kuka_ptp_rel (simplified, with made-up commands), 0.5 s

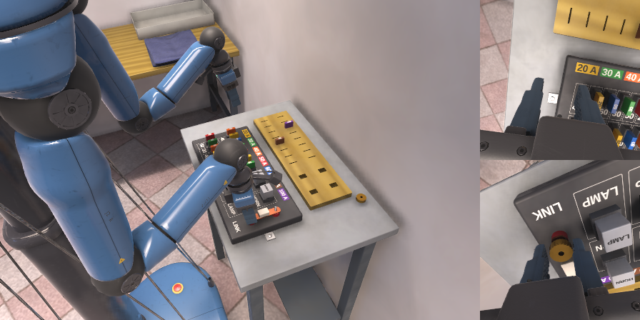R joints -27 -12 119 -4 -100 -143, 359 -89 69, 14 -1 -99, 19 98 2, 32. L joints 19 4 116 4 -109 -17, 466 330 147, 21 0 -98, 0 -100 0, 40. Torso joints 790. Base. Camera 188 -635 806, 20 70 -69, 94 -34 -7

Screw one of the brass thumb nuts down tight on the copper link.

R: PTP_REL {A1 0.20, A2 0.04, A3 0.09, A4 0.36, A5 -0.02, A6 11.30}
R: GRIP(20.2)
L: PTP_REL {A1 -0.03, A2 -0.03, A3 0.06, A4 -0.02, A5 -0.01, A6 0.02}
